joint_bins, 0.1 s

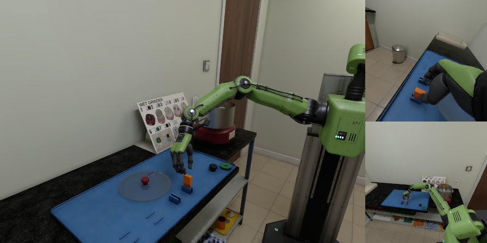R joints -46 122 58 40 140, 558 -556 109, 4 27 -96, 99 -16 0, 31, tips 15 24 124, 24 70 126, 6 70 125, -10 40 66. Torso joints 566. Base. Camera 1245 -220 569, -84 -44 -33, -47 88 3

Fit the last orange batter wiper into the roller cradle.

126 128 133 120 125 82 128 128 128 128 128 128 128 128 128 128 128 128 128 128 128 128
